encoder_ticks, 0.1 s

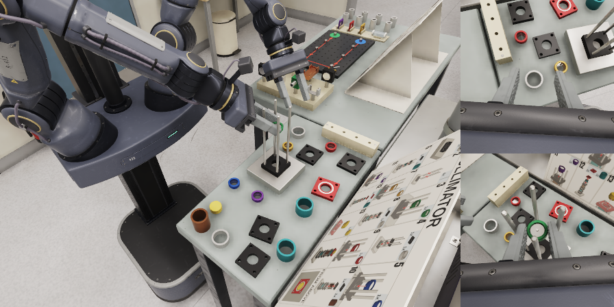R joints -38 42 3 104 68 -7 94, 480 172 170, 50 57 -65, 75 -66 1, 29. L joints 34 8 2 128 58 15 74, 418 334 117, 60 -17 -78, -25 -97 1, 48. Torso joints 584. Base. Camera 834 -220 630, -56 41 -72, 67 74 -9
1620,2527,2084,3233,2822,1970,3122,29,2435,2134,2072,3508,2704,2223,2892,48,584,0,0,2048

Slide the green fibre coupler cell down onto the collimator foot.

1740,2581,2223,3243,2690,1884,3179,0,2435,2134,2071,3507,2704,2223,2892,48,584,0,0,2048
